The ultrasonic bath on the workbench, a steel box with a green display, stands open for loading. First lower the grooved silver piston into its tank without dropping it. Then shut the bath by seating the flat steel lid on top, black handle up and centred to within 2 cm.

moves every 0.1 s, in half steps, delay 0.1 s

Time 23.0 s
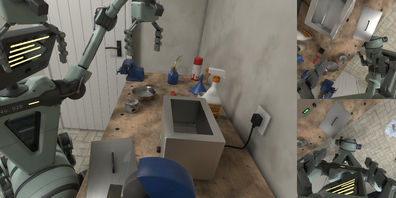C528 R430539363500600500425500434116e354508338 L498539411500600500425500434116e453518471

hold
L497512508
L492530519e515528538
L488550536e520546560
L486568548
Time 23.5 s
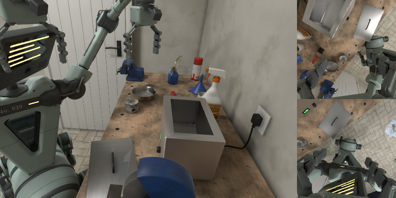C528 R430539363500600500425500434116e354508338 L497546415500600500425500434116e456523479

L481578555e495554575
L479580557e489558574
L479580559e483558571
L481582559e466548563
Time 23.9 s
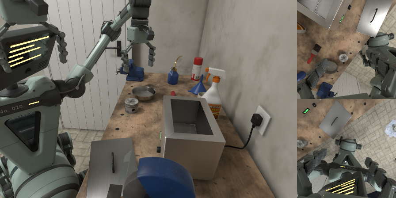C528 R430539363500600500425500434116e354508338 L492566429500600499425500434116e454537496

L481582557e459544558
L479582557e459550556
L481582557e443538547
L481580559502498500500e437536542
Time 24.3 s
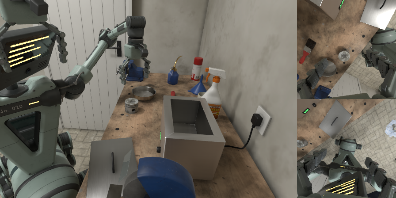C528 R430539363500600500425500434116e354508338 L488583440500600499425499434116e443547508

L479578559e442542540
L481576555e450550539
L484564546e464552531
L488546534
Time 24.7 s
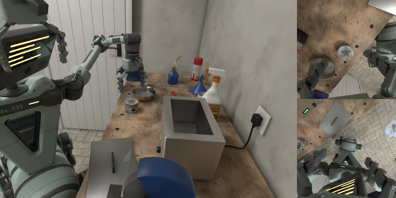C528 R430539363500600500425500434116e354508338 L484599452500600499426500433116e432558517

L492528519
hold
hold
hold
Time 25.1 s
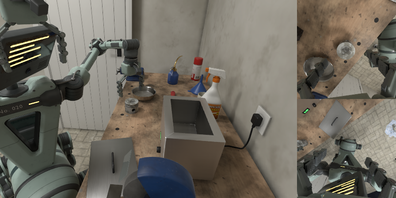C528 R430539363500600500425500434116e354508338 L483603454500600500426500433116e429560518

hold
L502520500
L502542500
L500556500
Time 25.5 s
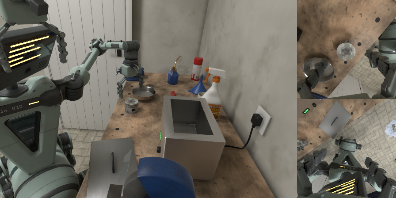C528 R430539363500600500425500434116e354508338 L483609454500600500426500433116e429561518

L500560500
L502554500
L502542500
L500522500
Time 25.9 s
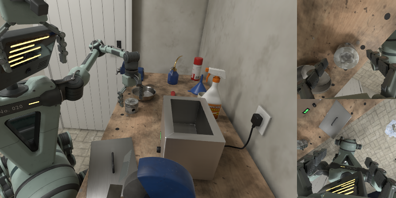C528 R430539363500600500425500434116e354508338 L484619454500600500426500433116e428563519

L500506500
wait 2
L500500500500500500460
L500500500500500500460
L500500500500500500460
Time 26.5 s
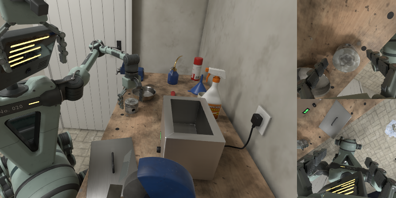C528 R430539363500600500425500434116e354508338 L484620454500600500426500433114e428563519

hold
L500500500500500500460
L500500500500500500460
L500500500500500500460
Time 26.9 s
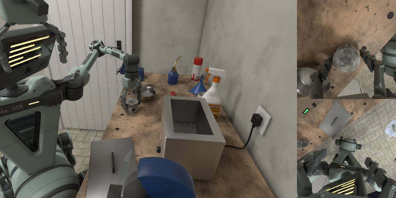C528 R430539363500600500425500434116e354508338 L484620454500600500426501433072e428563519

L498500500498500502460
L498500500498500502490
L500500500500500500490
L500500500500500500490
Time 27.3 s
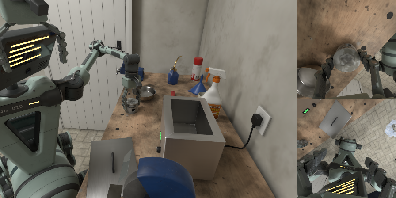C528 R430539363500600500425500434116e354508338 L484620454500600500426500433072e428563519

hold
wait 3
L505478491500496500500
L512452484500490500500
L521426475500486500500
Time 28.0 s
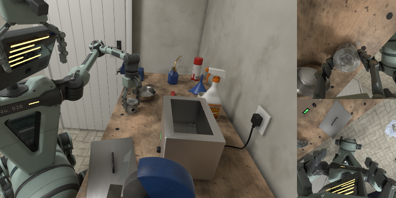C528 R430539363500600500425500434116e354508338 L484616453500600500427500431072e431562518

L524408469500484500500
L528402464500482500500
L529404462500480500500
L535408455500478500500e543438456
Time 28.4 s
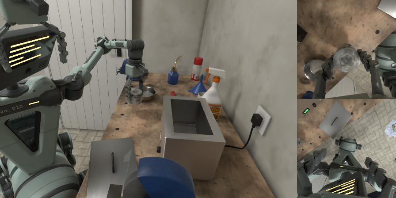C528 R430539363500600500425500434116e354508338 L491594445500600501438500421072e443554512

L540414449498478500500e527418442
L545422442498478498500e528420434
L550430435500478498500e538432431
L555440428500478498500e547444428
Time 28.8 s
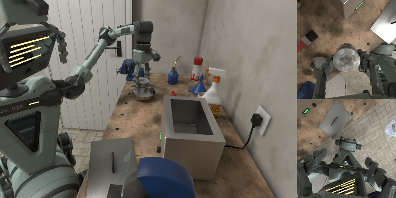C528 R430539363500600500425500434116e354508338 L499578434499600501451500413072e450536497

L561452424498476498500e544448420
L564464419498476498500e542452414
L564474417498478498500e548466413
L566484417500480498500e558486416
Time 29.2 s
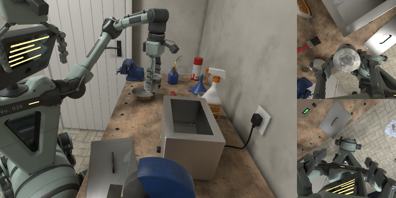C528 R430539363500600500425500434116e354508338 L512569417499600500467500406072e461526478

L568494415499480496500e562500418
L570500415498480496500e558504414
L568502415498480498500e555510410
L564504417500480498500e553518407
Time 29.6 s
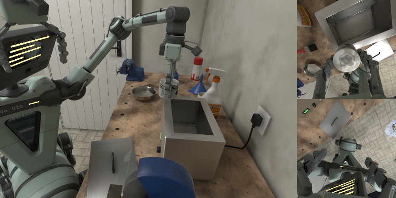C528 R430539363500600500425500434116e354508338 L529568396499600500483500401072e475527458

L563504424500482498500e545520408
L551502439499486496500e533520425
L533500458499490496500e522518449
L518500480
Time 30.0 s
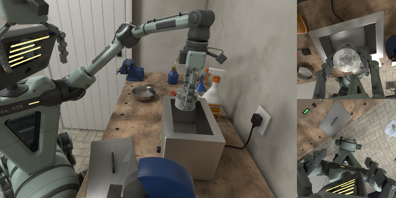C528 R430539363500600500425500434116e354508338 L540569382499600500494500400072e483532441

hold
hold
L500496500
hold
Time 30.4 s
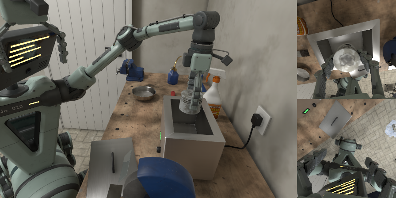C528 R430539363500600500425500434116e354508338 L540569381500600500494500400072e483532440

L500502500
L498518502
L500538502
L500560502
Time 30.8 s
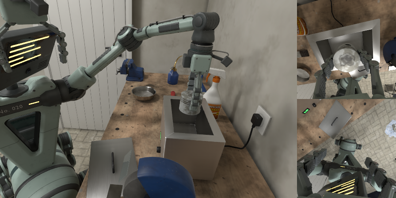C528 R430539363500600500425500434116e354508338 L540573381500600500494500400072e484533442

L500576502
L500584502
L498584502
L498572502
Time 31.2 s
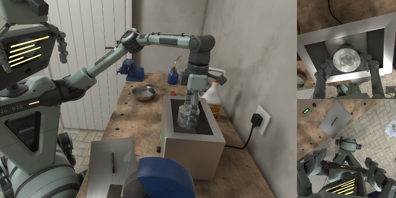C528 R430539363500600500425500434116e354508338 L540592382500600500494500400072e487538448

L500556500
L500542500
L500532500
L498516500
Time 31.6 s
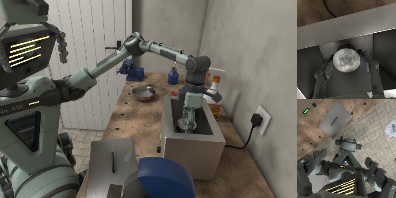C528 R430539363500600500425500434116e354508338 L540602382500600500495500400072e489541450

hold
hold
hold
L500498500
L500504500
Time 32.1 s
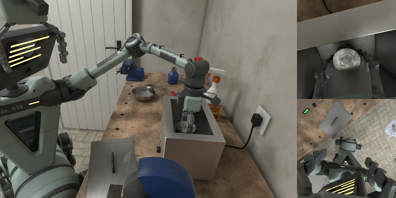C528 R430539363500600500425500434116e354508338 L540603382500600500495500400072e489542450

L500508500
L500510502
L500510502
L500498500
